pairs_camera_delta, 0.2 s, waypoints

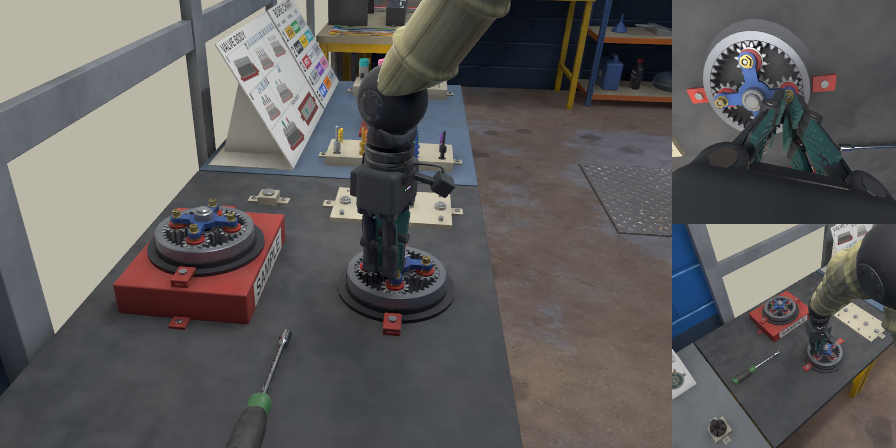R 67 50 837, -1 88 48, -50 41 -76, 9. Base. Camera 509, 0 -88 -47

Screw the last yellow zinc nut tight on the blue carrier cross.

position x=+0 y=-2 z=-1 rotation rx=-0.1 ry=-0.4 rz=-0.2 grip=+15 | base forward=+0 left=+0 turn_left=+0.0
